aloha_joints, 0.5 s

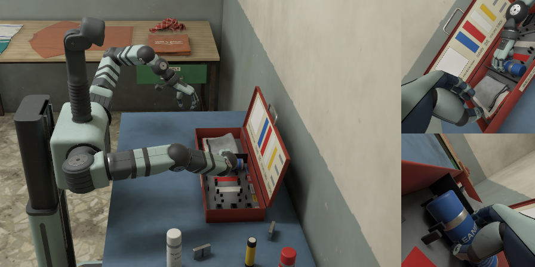R joints 98 -8 31 52 -30 -24 -66, 572 166 26, 14 38 -92, 0 92 38, 34, tips 12 15 104, 19 61 105, 3 62 106, -10 65 102. L joints 161 74 55 129 74 -6 -44, 426 299 224, 9 -2 -100, -98 17 -9, 23, tips 13 -21 104, 18 -57 105, 3 -57 105, -11 -57 103. Torso joints 660. Base. Camera 316 -1406 1132, 8 85 -52, 100 -8 3
[2.811, 1.287, 0.963, 2.253, 1.298, -0.102, -0.768, 0.28, 0.013, -0.021, 0.104, 0.018, -0.057, 0.105, 0.003, -0.057, 0.105, -0.011, -0.057, 0.103, 1.704, -0.140, 0.546, 0.907, -0.523, -0.422, -1.148, 0.42, 0.012, 0.015, 0.104, 0.019, 0.061, 0.105, 0.003, 0.062, 0.106, -0.010, 0.065, 0.102, 0.660, 0.000, 0.000, 0.000]

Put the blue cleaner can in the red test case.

[2.811, 1.286, 0.963, 2.254, 1.299, -0.102, -0.766, 0.28, 0.013, -0.022, 0.104, 0.018, -0.057, 0.105, 0.003, -0.057, 0.105, -0.011, -0.058, 0.103, 1.707, -0.134, 0.545, 0.917, -0.526, -0.417, -1.149, 0.58, 0.013, 0.007, 0.104, 0.018, 0.070, 0.106, 0.003, 0.070, 0.106, -0.011, 0.073, 0.102, 0.660, 0.000, 0.000, 0.000]
